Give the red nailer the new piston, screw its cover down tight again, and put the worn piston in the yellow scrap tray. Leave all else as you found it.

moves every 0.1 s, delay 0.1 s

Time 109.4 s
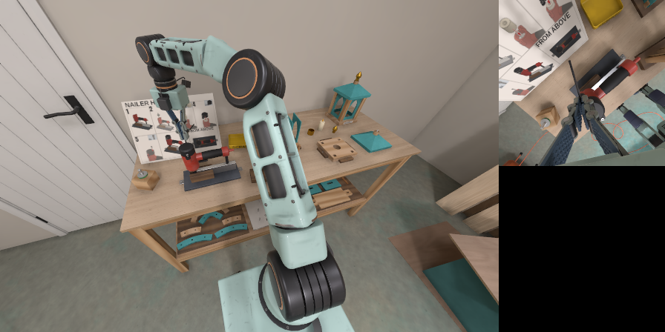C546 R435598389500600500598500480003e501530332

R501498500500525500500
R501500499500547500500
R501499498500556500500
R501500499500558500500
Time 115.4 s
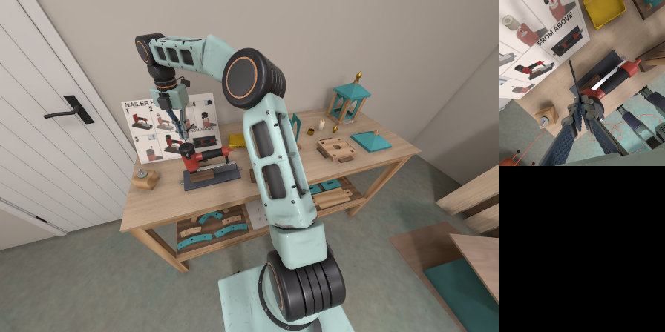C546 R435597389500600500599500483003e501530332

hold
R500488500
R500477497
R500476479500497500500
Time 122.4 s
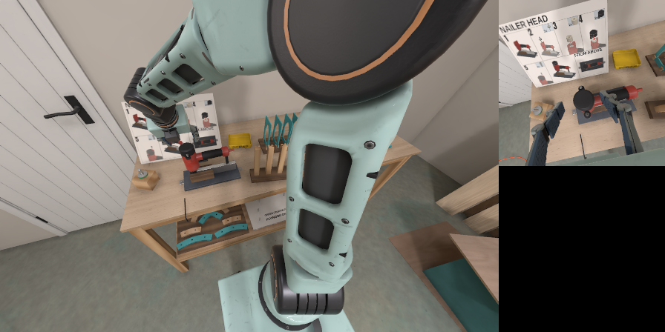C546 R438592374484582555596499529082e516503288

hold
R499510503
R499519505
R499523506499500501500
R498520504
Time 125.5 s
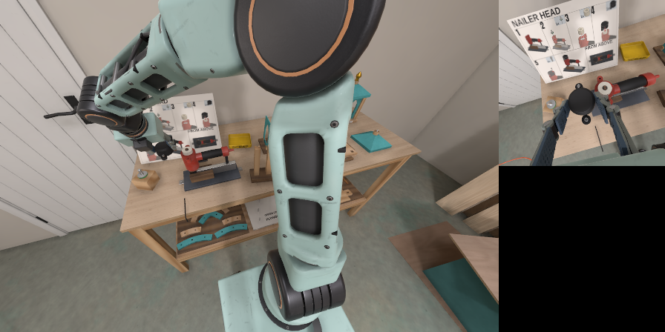C546 R421593363486582556597500525057e510505296

R473541479500504501500
R484552487500503501500
R494558494500503501500
R499558498499503500500e475521522
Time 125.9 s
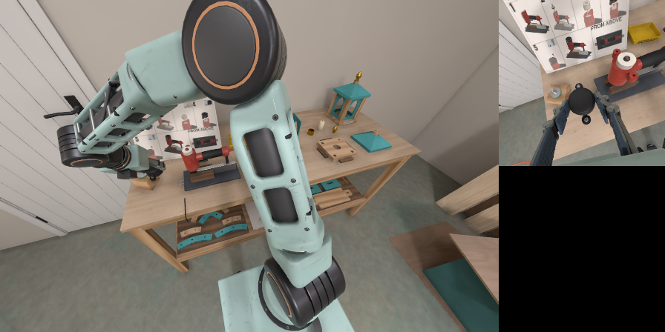C546 R411613355489582557598500519057e496512305

R500557500499503500500e475523522
R501555500500503500500e474524519
R501544499500503500500
R501533500
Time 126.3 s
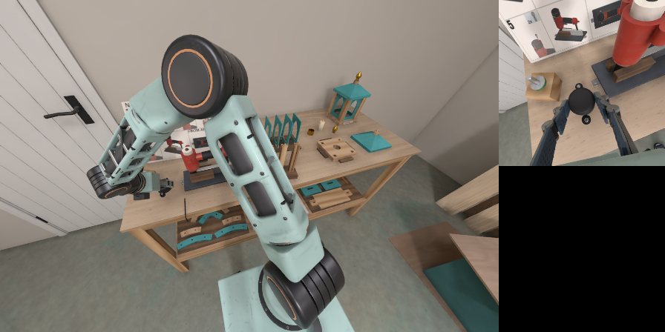C546 R411635355492582557599500515057e485522314

R500521500
R500515500500500501500
R501507500
R501501500
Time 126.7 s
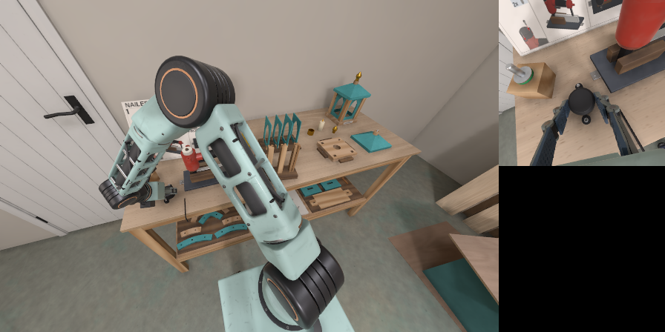C546 R411647355492582557599501513057e479528317

hold
hold
hold
R500500500
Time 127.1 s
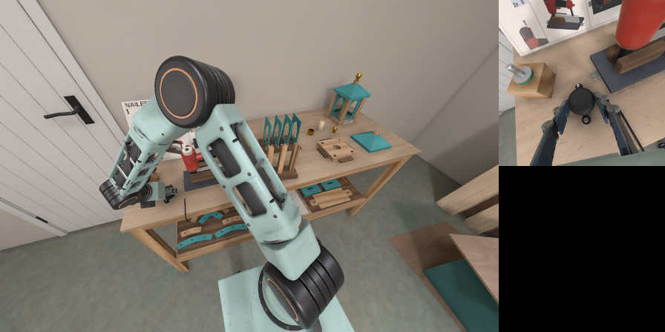C546 R411647355492582557599501513057e479528317

hold
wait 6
R500500500500500500525
hold
hold
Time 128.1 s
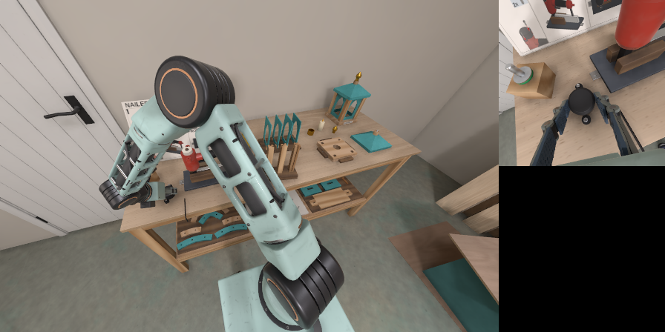C546 R411646355492582557599500513057e479528317

hold
hold
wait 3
R500498500
R500492500
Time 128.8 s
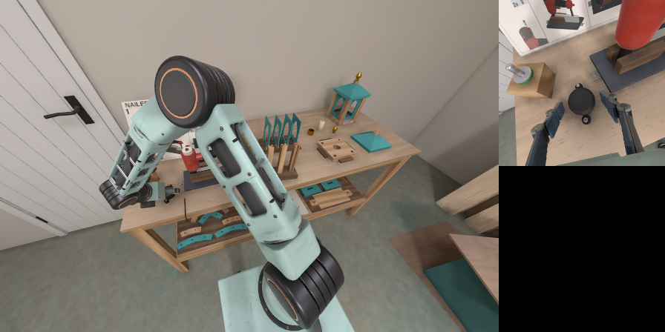C546 R411646355492582557599501513082e479528317

R500483500
R500471501
R500461501500499500500
R500452501499497500500
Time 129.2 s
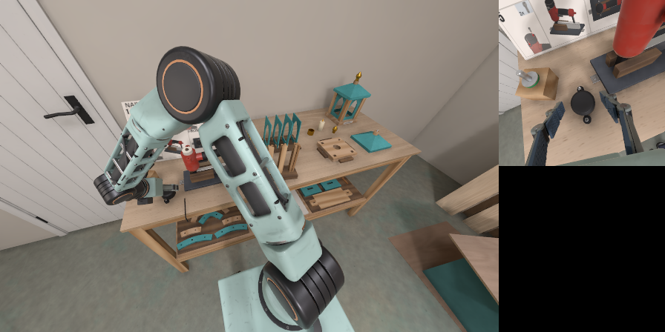C546 R411641355492582557599501513082e482524315

R503448502499496499500
R507447505500496499500
R512449509500496500500
R519454514500496500500
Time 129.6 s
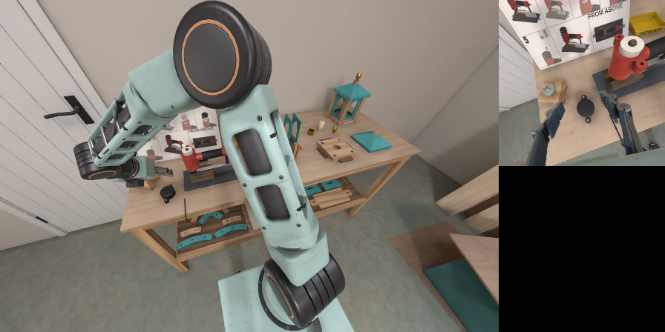C546 R412617356490582556598500518082e494514307

R527460519500496500500
R533469524500496500500e533486479
R538478527500496499500e529489480
R542486530500496499500
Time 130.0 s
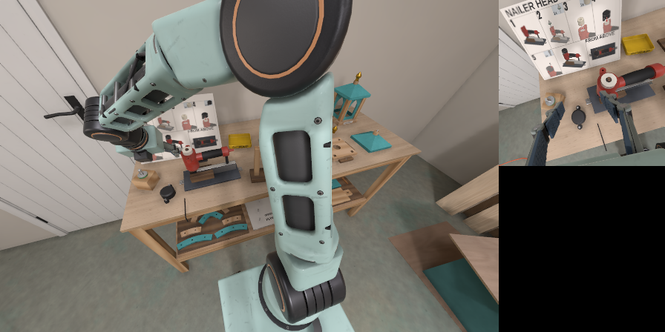C546 R423599364485582555597501525082e509506298

R538492526500496500500
R524496517
hold
hold
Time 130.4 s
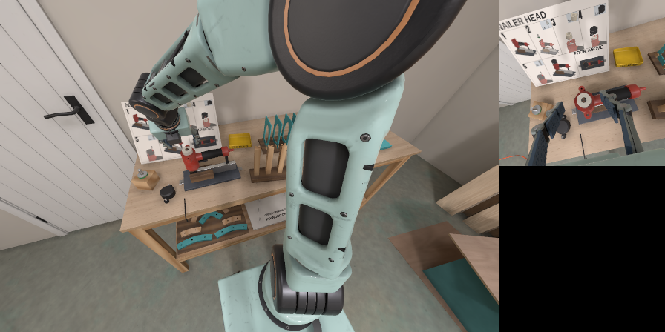C546 R438595375482582554595501530082e516503290

hold
hold
hold
R499509502501500500476
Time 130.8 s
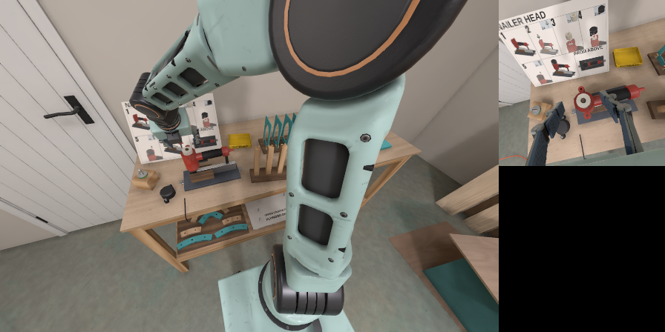C546 R439595375483582554596500530082e517503290

R499517505
R498519506
R499517505
R499513503
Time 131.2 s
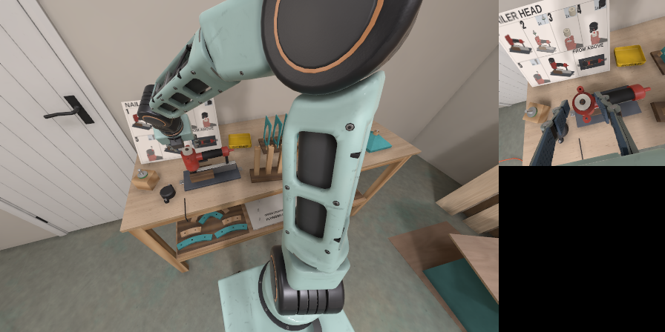C546 R438601377483582555596500530058e516504295

R499509502
R500505501
hold
hold
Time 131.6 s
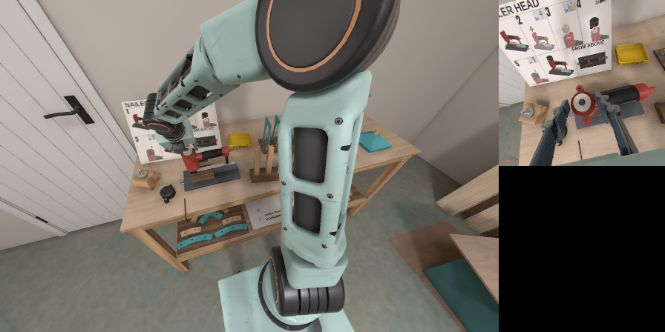C546 R438605378483582555595500530058e515505298

hold
R500500500501500500472
hold
hold
hold
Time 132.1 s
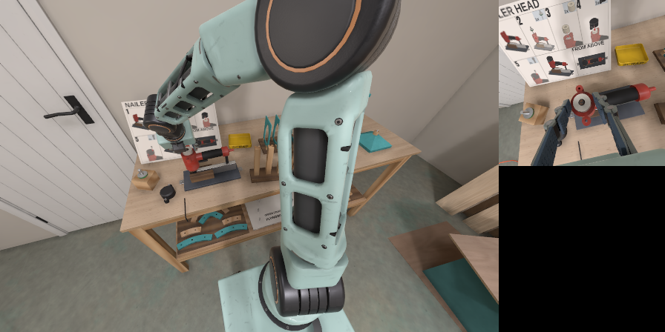C546 R438605378483581556595500530046e514505298

hold
hold
hold
hold
R500494500
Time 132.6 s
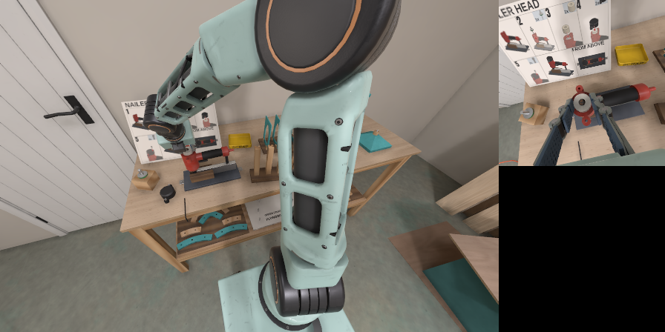C546 R438605378483581556595500530037e514505297

R500489500
R500485500
R498482499
R490479493500501500500
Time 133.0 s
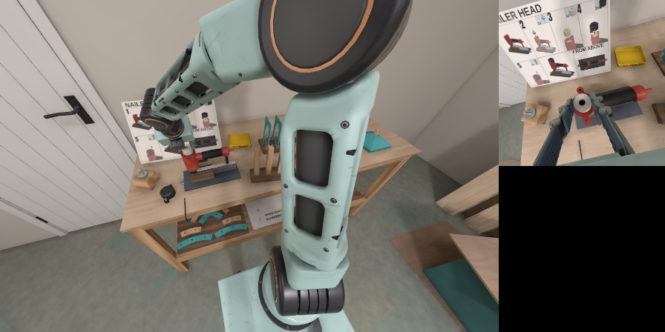C546 R438601378483581556595500530037e515505295

R480478486500502499500
R467484476500502499500
R457491469500502500500
R454497466500503500500
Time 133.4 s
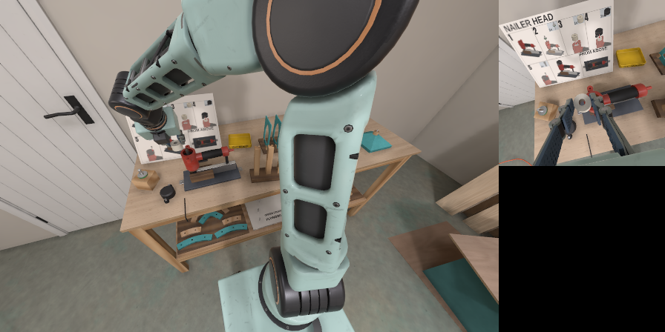C546 R429592371485582556596499528037e513505294

R453500465500503500500
R454502466500503501500
R453504466500502501500
R456514468500502500500
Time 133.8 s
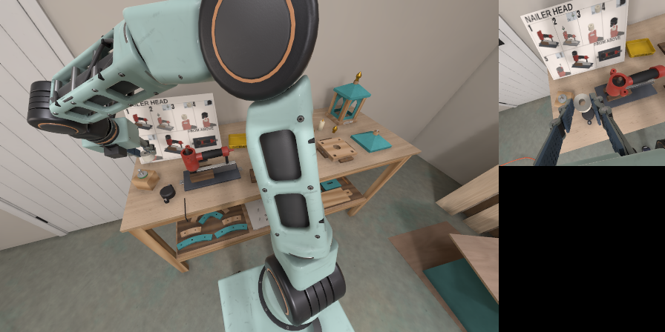C546 R409592356488582556597499523037e500509301

R461525471500503500500
R470539478500502501500e464523511
R480549486500502501500
R491555494500502501500
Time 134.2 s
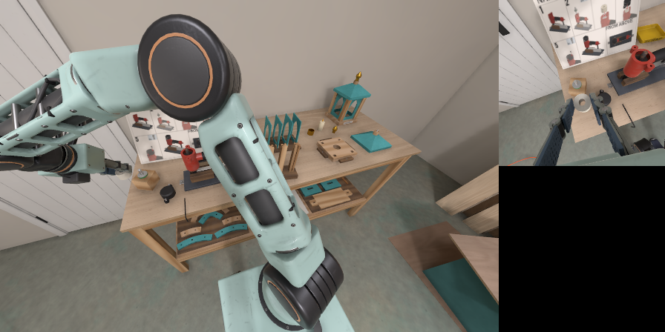C546 R393600344490582557598499519037e482519306

R497557497500502501500
R500557499499502501500
R501555500499503500500
R501544500
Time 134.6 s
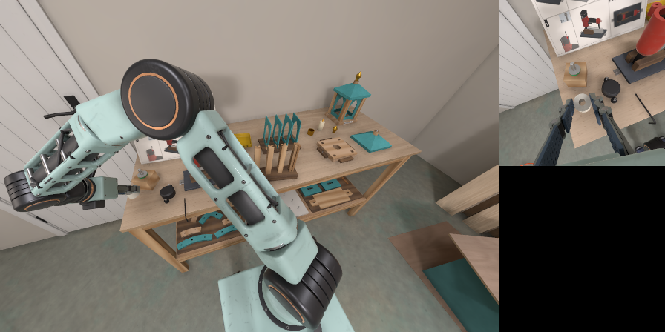C546 R389627342492582557599500515037e471528309

R500531500500501500500e489515507
R501522500
R501514500
R500507500
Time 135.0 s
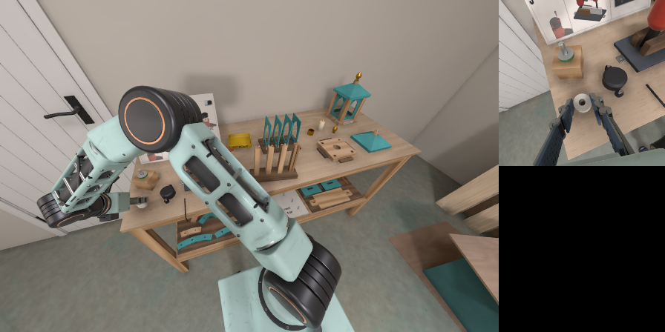C546 R389643342494582557599499512037e465536312

hold
hold
R500502500500500500520
hold
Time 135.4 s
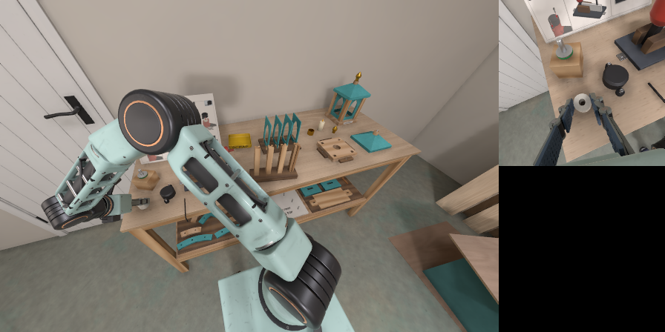C546 R389645342493582558599499512037e464537312

hold
R500499500
hold
hold
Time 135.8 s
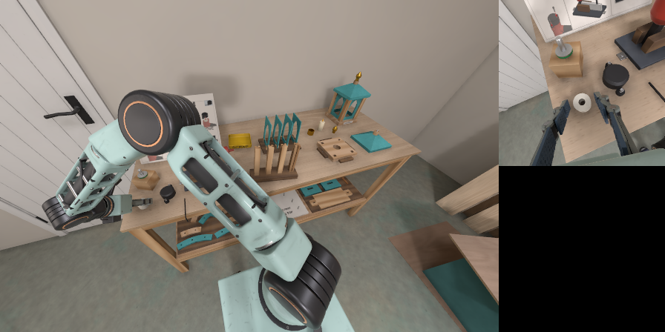C546 R389645342493582558599499512057e464537312

hold
hold
R500495500
R500486500
R500472500500499500500
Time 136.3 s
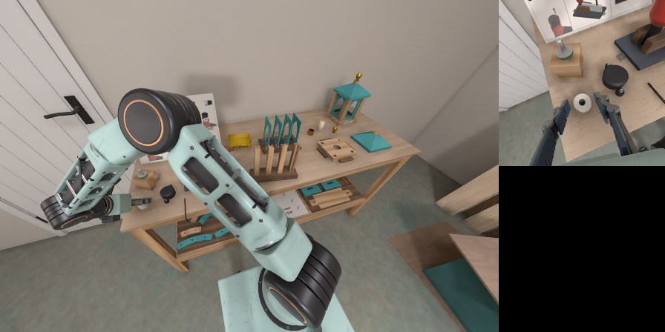C546 R389643342493582558599499512057e465536312

R500459500499498500500
R501449502500498500500
R504444504500498500500e526476495
R510442507500497500500e532475495
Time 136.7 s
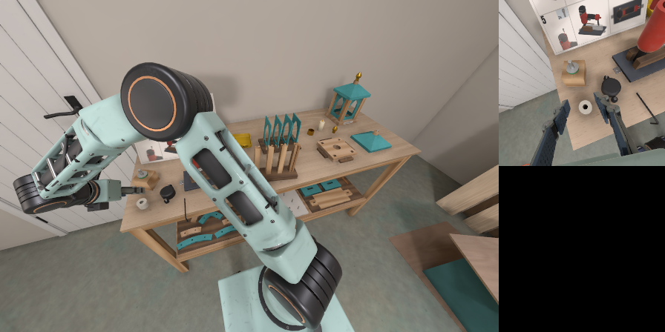C546 R390624342491582557599500515057e472528309

R519446512500496500500
R527453518500496500500
R535461524500497500500
R542472529499497499500
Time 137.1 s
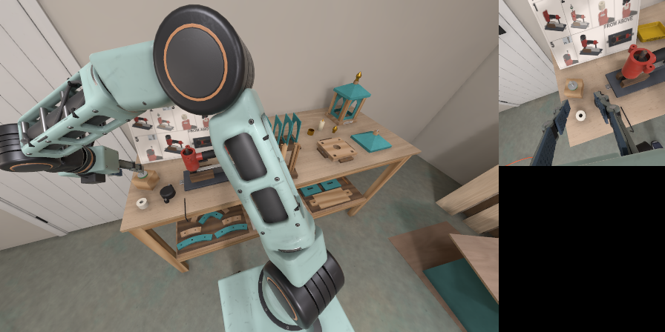C546 R397603347488582556598500520057e488516306

R547482531500497499500
R549491533500497500500
R550497533500497500500
R550500533500497500500
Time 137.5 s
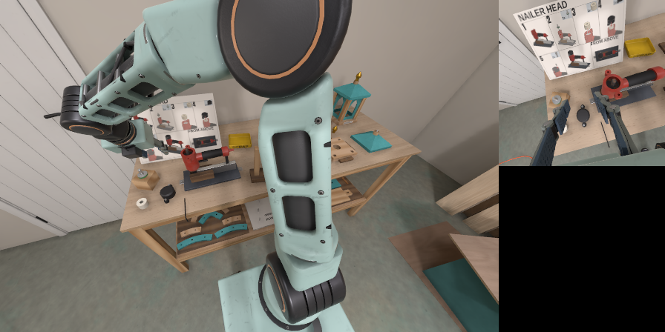C546 R417595361485582555597500525057e506507298

R550500533500497500500
R538499525500498500500
R519500513
R503500502500500499500
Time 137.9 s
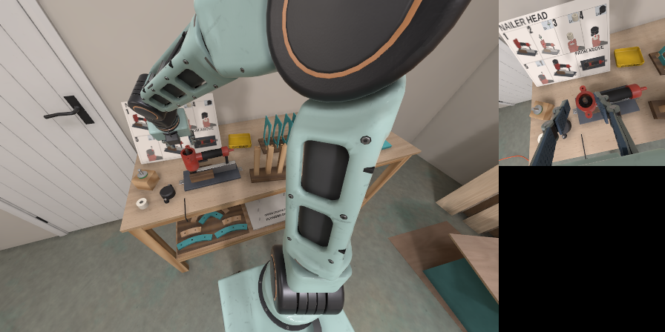C546 R438594375482582555595501530057e516503289

R499500499
hold
hold
R499509502500500500478
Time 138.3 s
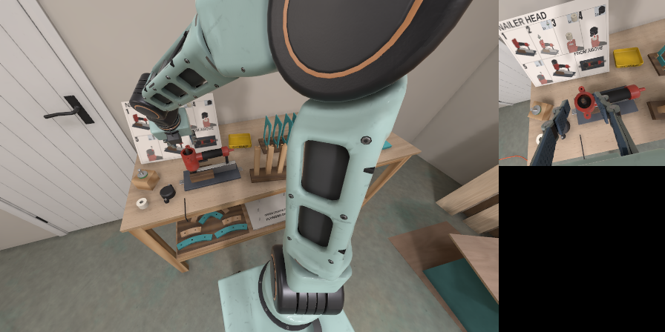C546 R438595375483582554595500530057e516503289

R498517503
R498520504
R498517503
R499514503
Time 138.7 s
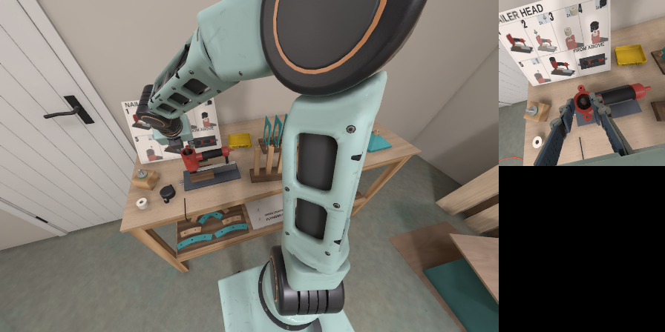C546 R438600376483582554595500530035e515504294

R499510502
R500505501
hold
R500500500
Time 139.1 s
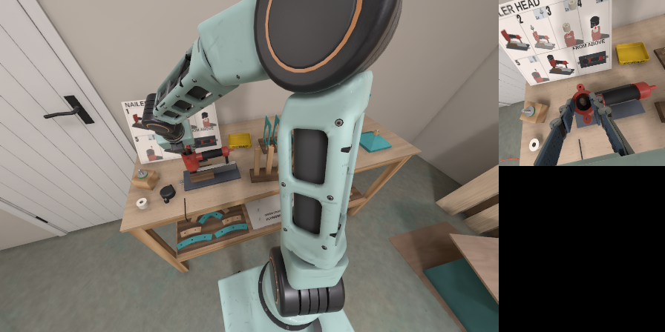C546 R437605377483582555595500530035e514505297

hold
hold
R500500500500500500464
hold
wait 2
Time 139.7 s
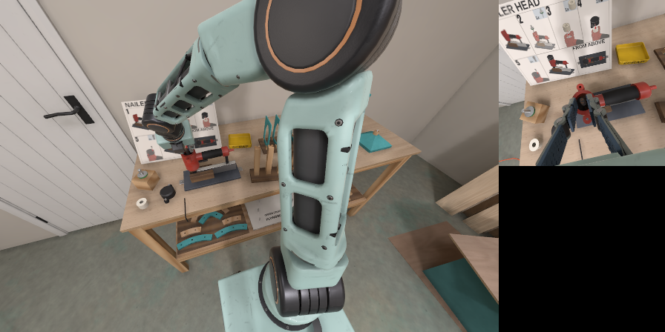C546 R437605377483582555595500530017e514505297

hold
hold
hold
hold
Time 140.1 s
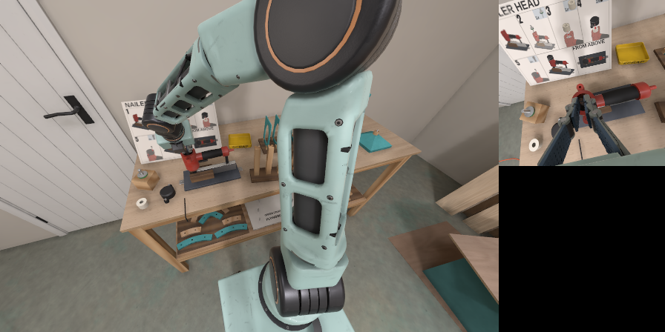C546 R437605377483582555595500530011e514505297

R499492500
R499484500
R500478499
R500476499
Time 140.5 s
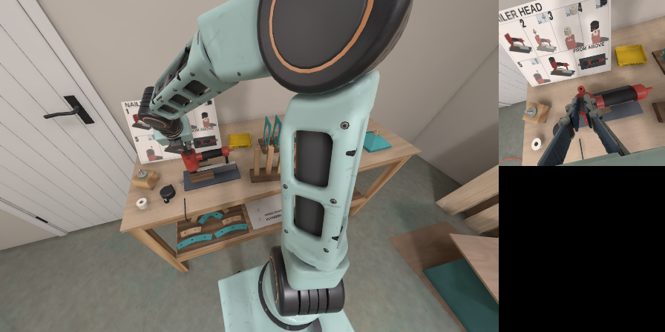C546 R437600377483582554595500530011e515505295

R500467500
R502459503500502501500
R511460513498513509500
R521467526495525518500
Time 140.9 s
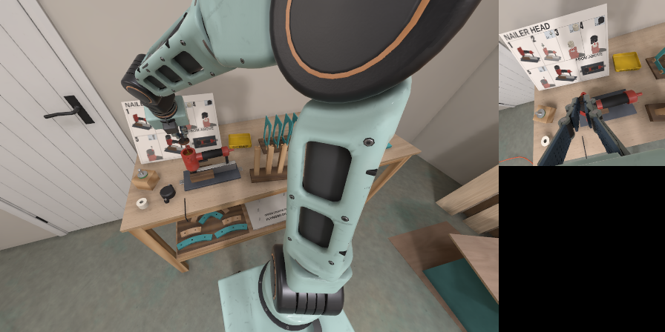C546 R438587377483582555596501529011e517503289

R531479537492533524500
R536490541492535526500
R538495544492536527500e511502513
R539498544491536526500
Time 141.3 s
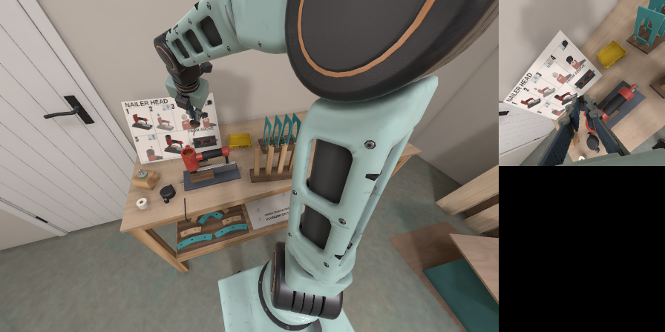C546 R450577391480582554593534483011e519502288

R538499544491536526500
R538500544491536527500
R537502542491535526500
R538505543490536526500
